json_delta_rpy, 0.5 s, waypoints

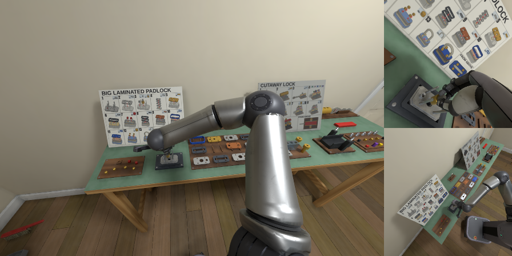R 511 -157 75, 0 0 -100, 82 -58 0, 2, tips 13 31 104, 20 47 105, 6 45 105, -8 36 48. Base. Head -32 40. Camera 123 -47 542, 65 -41 -64, -53 -85 0

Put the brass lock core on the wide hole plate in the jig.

{"arm": {"position": {"x": 0.0, "y": 0.0, "z": -14.0}, "rotation": {"roll": 0.0, "pitch": 0.1, "yaw": 0.6}, "grip": 0.00, "thumb": {"thumb_x": 0.1, "thumb_y": 5.3, "thumb_z": -1.2}, "index": {"index_x": -1.1, "index_y": -4.8, "index_z": -2.1}, "middle": {"middle_x": -0.1, "middle_y": -2.0, "middle_z": -1.0}, "ring": {"ring_x": 0.0, "ring_y": 0.2, "ring_z": -0.4}}, "base": {"forward": 0.2, "left": 0.2, "turn_left": 0.1}, "head": {"pan": 0.2, "tilt": 0.0}}
